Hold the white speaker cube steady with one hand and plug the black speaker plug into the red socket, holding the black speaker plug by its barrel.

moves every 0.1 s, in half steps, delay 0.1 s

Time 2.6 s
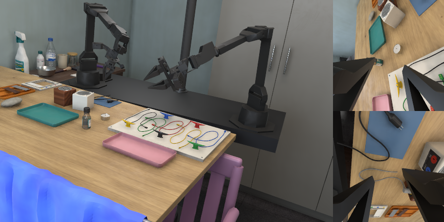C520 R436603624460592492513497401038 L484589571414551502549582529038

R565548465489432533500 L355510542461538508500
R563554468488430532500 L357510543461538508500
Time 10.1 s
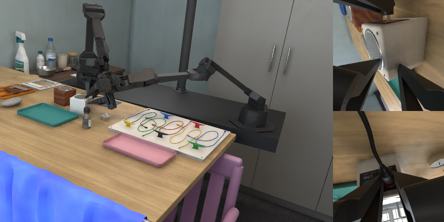C520 R426617588485577438597501477012 L428614571415552511545580461025

R477472462490504499500 L530664618503526464500
R473468458 L529664630503528464500
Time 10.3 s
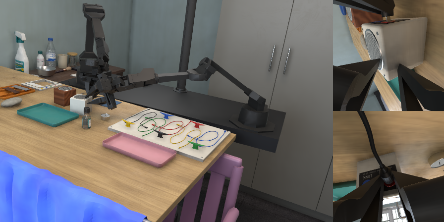C520 R426617588485577438597501477012 L428614571415552511545580461025

R469466455490506499500 L528664640503530464500
R468466458490506499500 L527664642
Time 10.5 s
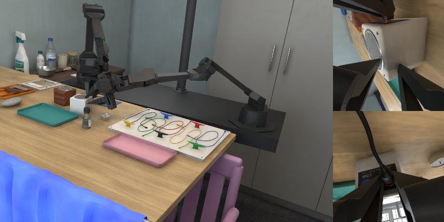C520 R426617587485577437597501477012 L428614571415552511545581461025

R471468463 L527660633502528465500
R482474471490504499500 L527642588502520470500
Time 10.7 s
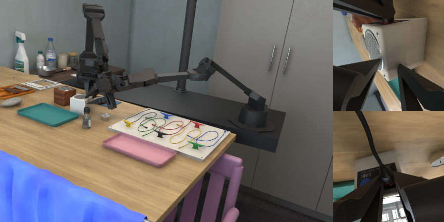C520 R426617586485577438597501477012 L428614571415552511544581461025

R491478480493502499500 L527624542502512474500
R494480481 L526620531500510475500
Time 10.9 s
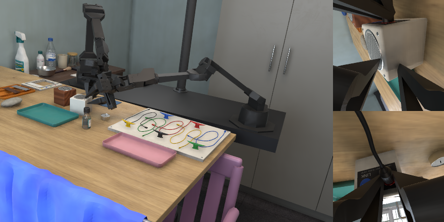C520 R426617586485577438597500477012 L428614571415552511544581461025

L527620529
hold
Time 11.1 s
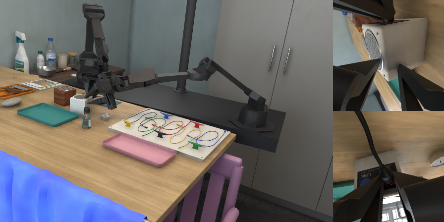C520 R426617586485577438597501477012 L428614571415552511544581461025

R494480481495502498500
hold
hold
